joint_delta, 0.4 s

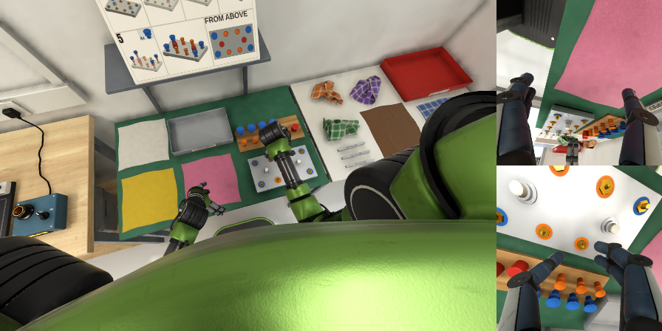R joints -6 -9 107 -33 -85 -111, 425 -231 897, -4 7 -100, -45 89 8, 44, tips 0 -31 146, 12 30 147, -12 30 147. L joints -36 -35 119 -30 -50 -104, 300 83 882, 12 -32 -94, 94 35 0, 126, tips 0 75 145, 12 -74 147, -12 -74 147. Torso joints 750. Base. Head -15 69. Camera 85 -14 1730, 35 -9 -93, -26 -97 0

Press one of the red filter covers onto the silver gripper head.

R579544455559614309499t500500500i500500500m500500500 B500500500
